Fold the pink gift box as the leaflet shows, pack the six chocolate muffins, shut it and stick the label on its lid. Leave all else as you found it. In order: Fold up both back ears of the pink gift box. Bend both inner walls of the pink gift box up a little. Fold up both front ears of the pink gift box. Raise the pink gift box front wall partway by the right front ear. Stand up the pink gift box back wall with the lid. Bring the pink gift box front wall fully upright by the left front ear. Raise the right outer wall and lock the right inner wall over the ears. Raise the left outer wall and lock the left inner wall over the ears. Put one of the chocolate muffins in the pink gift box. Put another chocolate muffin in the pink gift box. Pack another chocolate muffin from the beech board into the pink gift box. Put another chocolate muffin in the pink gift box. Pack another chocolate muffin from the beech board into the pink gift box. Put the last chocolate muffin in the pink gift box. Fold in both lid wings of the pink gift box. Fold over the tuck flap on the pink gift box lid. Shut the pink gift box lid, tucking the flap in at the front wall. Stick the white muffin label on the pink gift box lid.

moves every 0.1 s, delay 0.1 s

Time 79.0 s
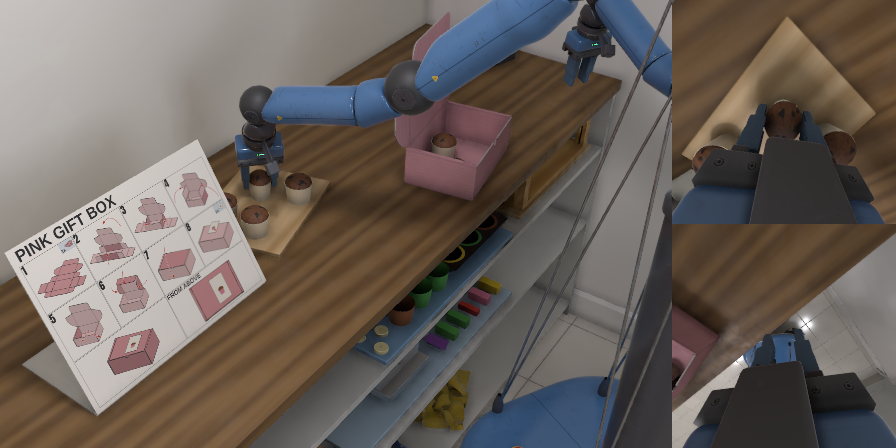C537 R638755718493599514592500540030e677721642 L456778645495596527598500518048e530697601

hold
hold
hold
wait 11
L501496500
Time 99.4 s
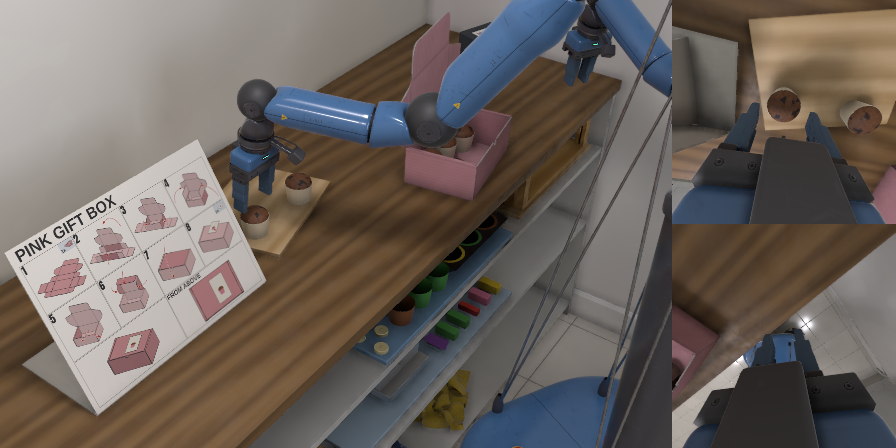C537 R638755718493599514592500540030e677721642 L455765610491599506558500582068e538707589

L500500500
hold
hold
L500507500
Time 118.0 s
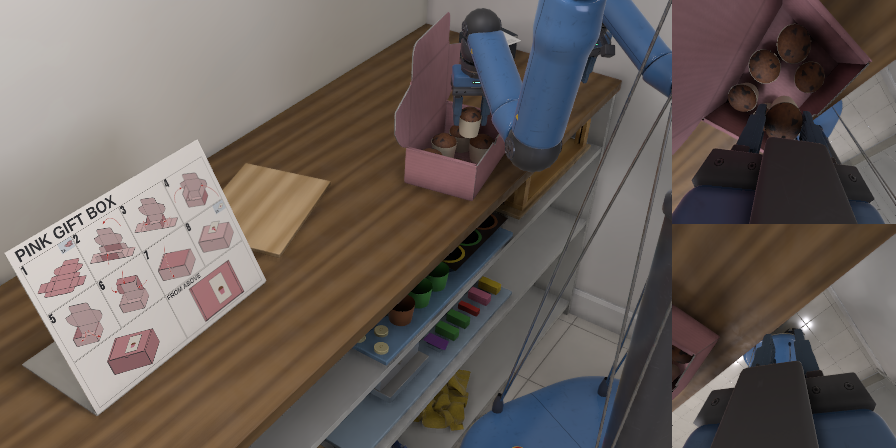C537 R638755718493599514592500540030e677721642 L570756673500599510600500499049e586722592

hold
L500508501
L500523500
L500536499
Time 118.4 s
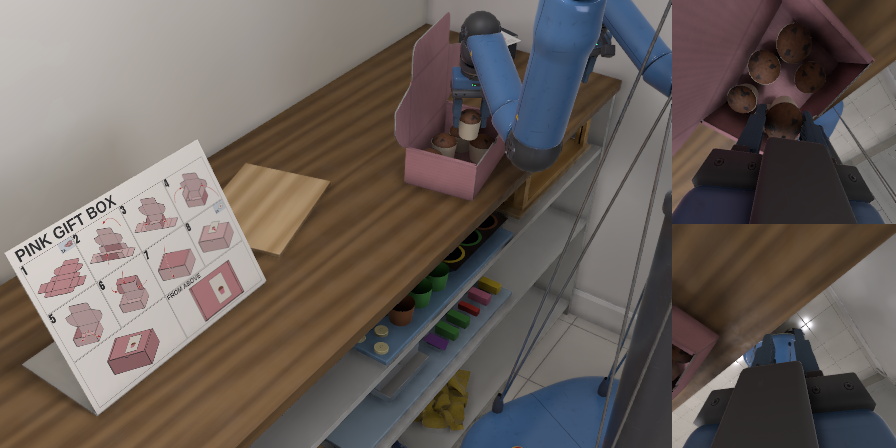C537 R638755718493599514592500540030e677721642 L570761673500599510600500498049e586722591

L500544499
L500542499
L500532499
L500519500501500500516
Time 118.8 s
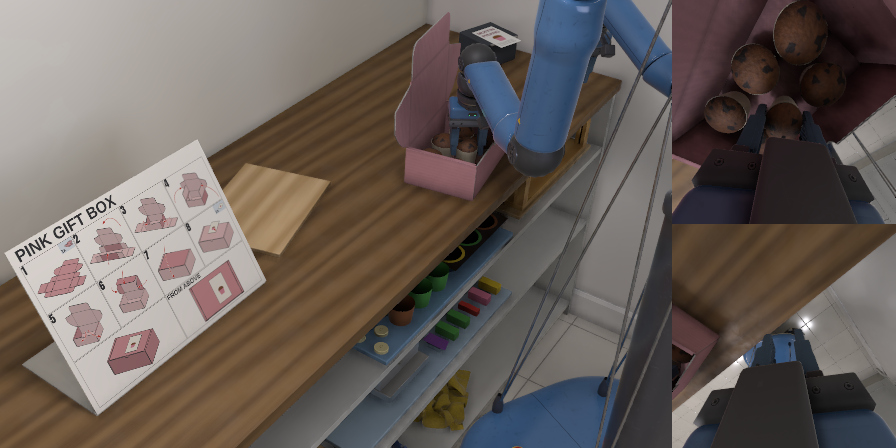C537 R638755718493599514592500540030e677721642 L570777673500599510600500498049e586722589

hold
L501501500
hold
hold
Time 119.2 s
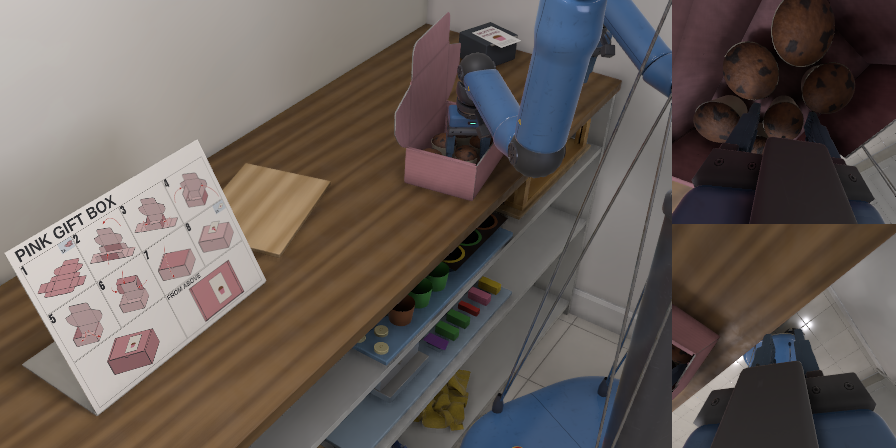C537 R638755718493599514592500540030e677721642 L570780673500599511600500498065e586722588

hold
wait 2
R495492511506485498500 L500485500
R490484522513471497500 L500469500
R488480526515466497500 L500456500
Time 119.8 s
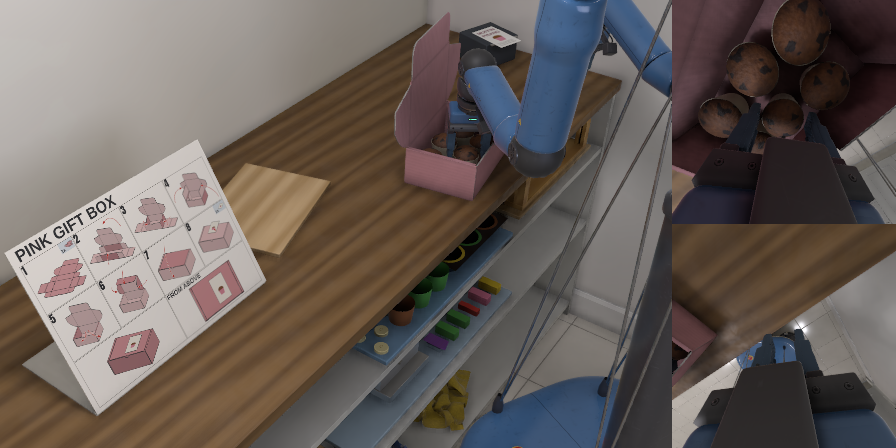C537 R636751723492597522581493559030e676721643 L570774673500599511600500498065e586722588

R488480525515466496500 L499448501500501501465
R488480525516466496500 L498444505503508504500
R488481525515466496500 L496447509506517508500
R487481525515465496500 L494451515511528513500
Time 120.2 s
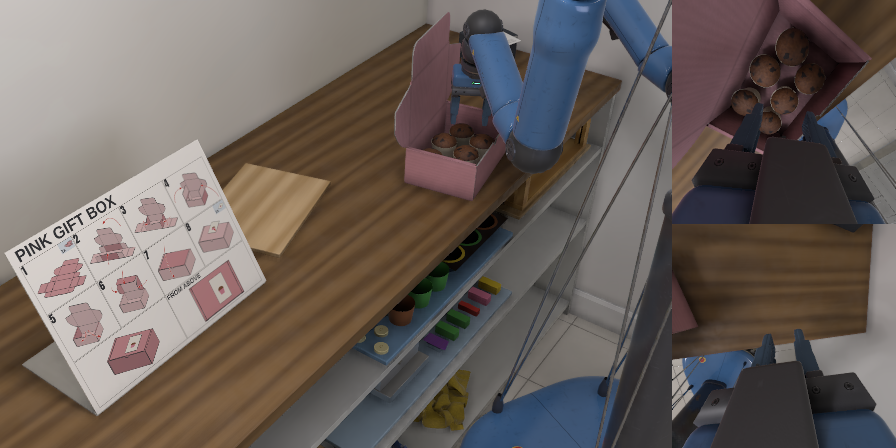C537 R631743734482591537541473587030e675720647 L569751675496599516599506486043e586722592

R487480524515465496500 L492455521515537517500
R487480523515466496500 L492457522516541520500
R486480523516466497500 L493457522516541520500
R486480523516465497500 L494457522516541520500
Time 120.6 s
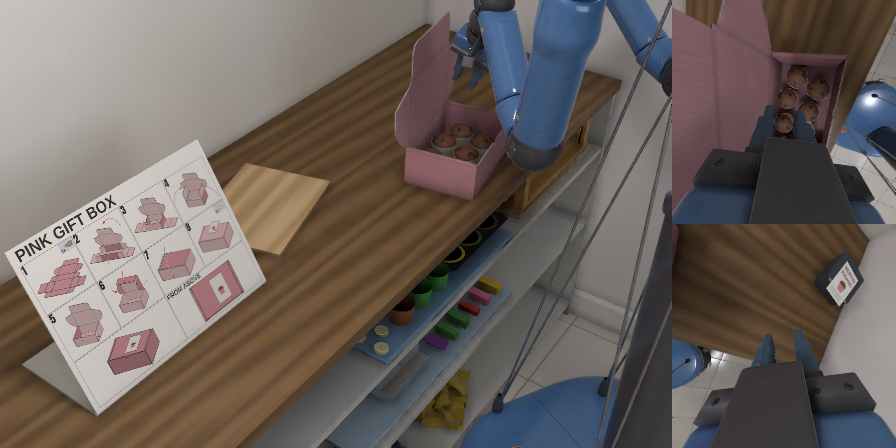C537 R626735743469585543497454589030e674718651 L567733683488591541575535444030e586722592

R488481520514468496500 L495460521516538518500
R493488512509481497500 L498475513510524511500
R497496504503493499500
R500500500 L500499500
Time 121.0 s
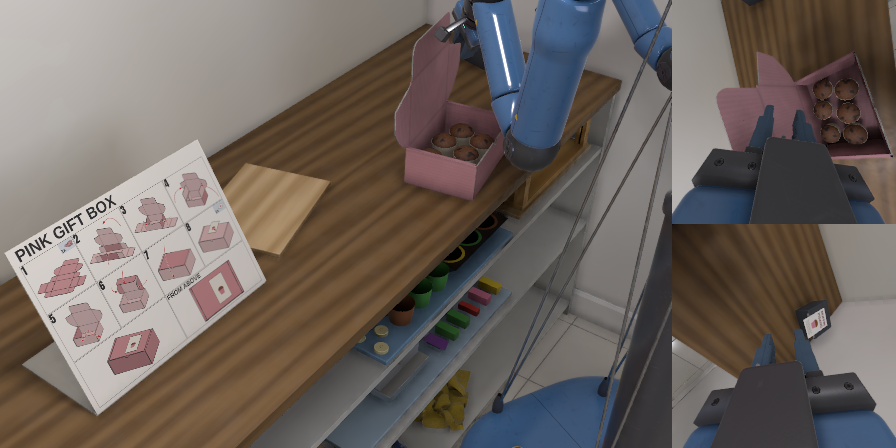C537 R622729750456579542464441572030e673716658 L565720690493579561536559427030e585722593

hold
L500500499
hold
L500501500
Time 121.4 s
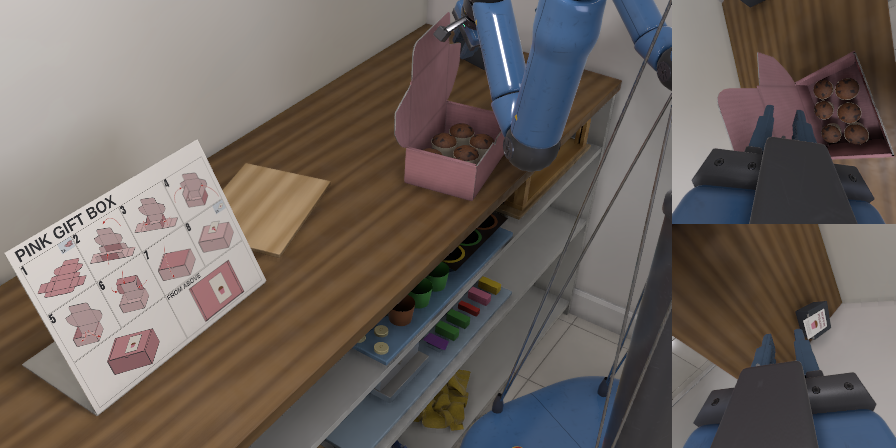C537 R622729750456579542464441572030e673716658 L565720690493579561536559428030e585722592

L500501500
hold
L500500499
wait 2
B499499502
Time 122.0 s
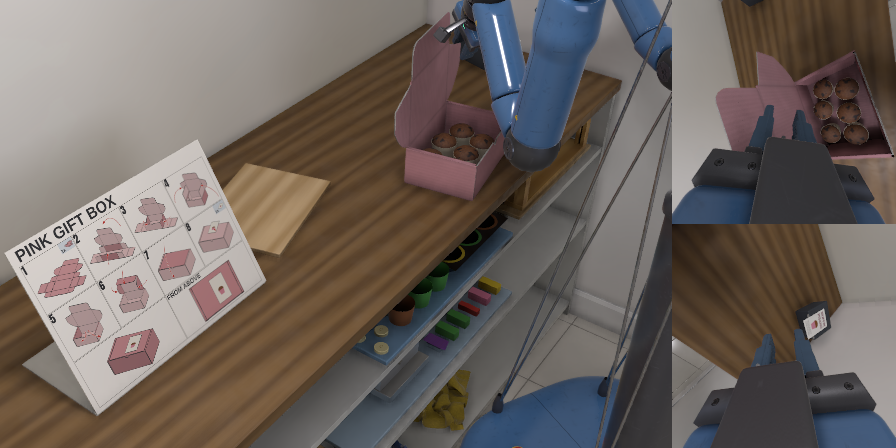C537 R622729750456579542464441573030e673716658 L565720690493579561536559428030e585722592

B496494509
B492487520
B488480531
B484475540
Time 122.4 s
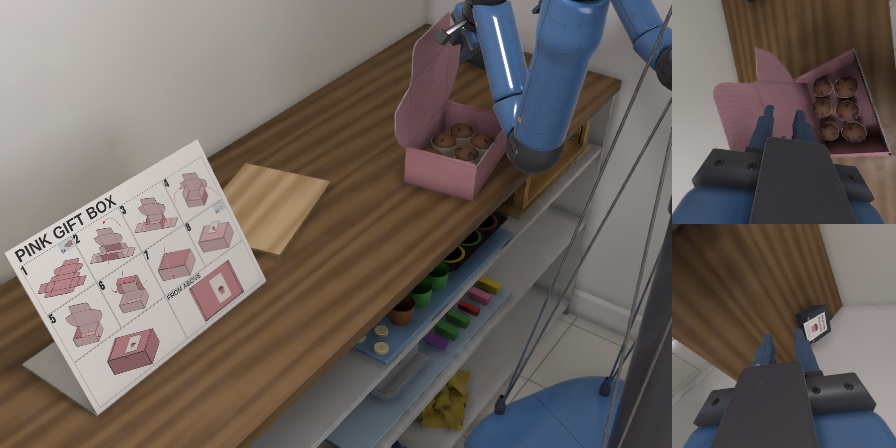C537 R619729749455580541461442572030e674716658 L564721687492579560539558429030e588722590

B481470548
B479465555
B478461560
B477459564
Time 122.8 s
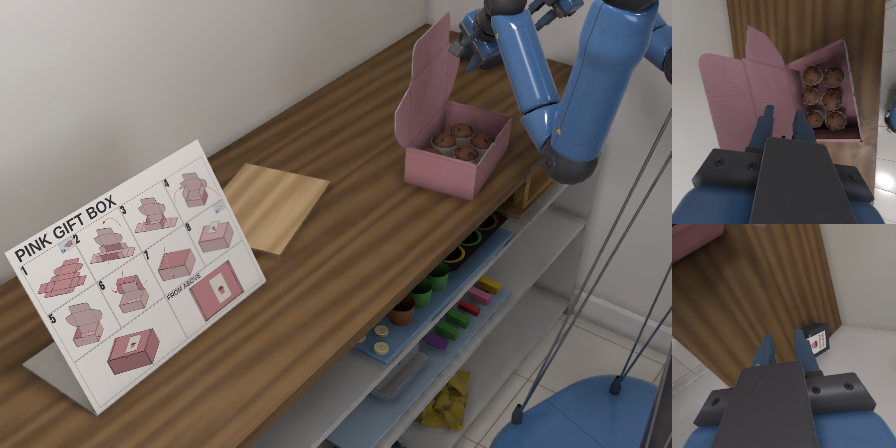C537 R612729743449579534452441565030e678716660 L566720673483579559548559435030e602722581

B476458567
B476458567
B476458565
B477460562
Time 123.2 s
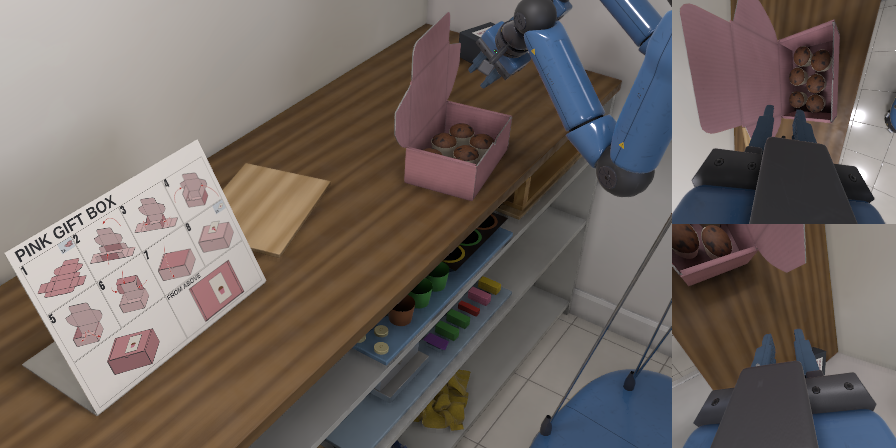C537 R602729732444579523440442554030e683716665 L571720655472579554560559446030e625722571

B479464558
B481468551
B484473544
B487478535
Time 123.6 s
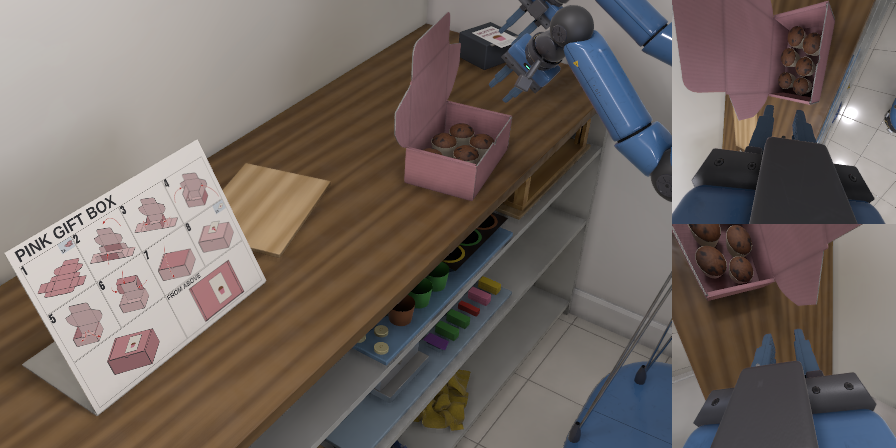C537 R595729721440579513431441543030e687716669 L579720640462579548569559457030e646722567

B491485525
B494491515
hold
hold
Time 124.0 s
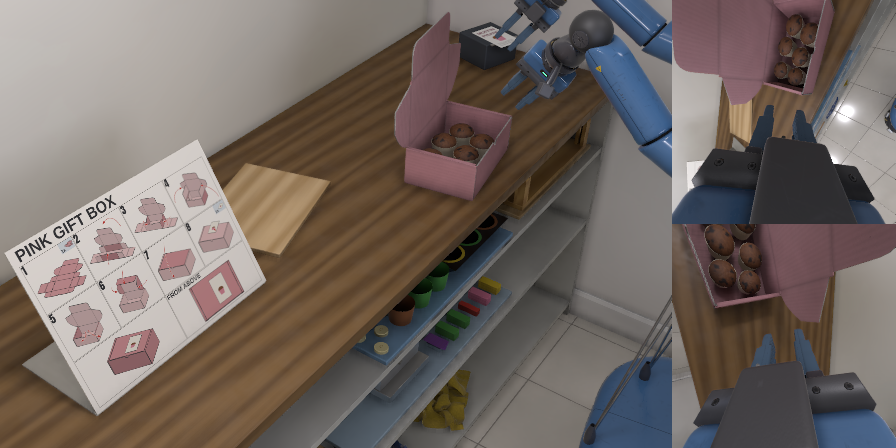C537 R592729716440579508428441537030e688716672 L583720633458579545572559463030e657722566

hold
hold
hold
R501499501500500501500
